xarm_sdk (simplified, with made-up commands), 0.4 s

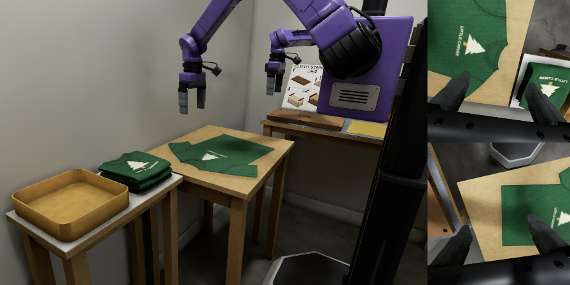R 373 -202 979, 0 0 -100, 0 100 0, 94. L 541 169 944, 0 0 -100, 0 100 0, 94. Base. Camera 8 920 1149, 48 -81 -34, -86 -52 4
right.set_servo_cartesian([373.1, -201.7, 979.5, -179.9, 0.0, -179.9])
right.set_gripper_position(850)
left.set_servo_cartesian([541.4, 168.6, 944.4, -179.9, -0.1, -180.0])
left.set_gripper_position(850)
base.move(0.0, 0.0, 0.0)

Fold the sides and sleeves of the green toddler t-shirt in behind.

right.set_servo_cartesian([371.5, -204.1, 979.7, -180.0, 0.1, -179.9])
left.set_servo_cartesian([541.6, 166.1, 944.9, -180.0, 0.0, -180.0])
base.move(3.3, 0.0, 1.5)
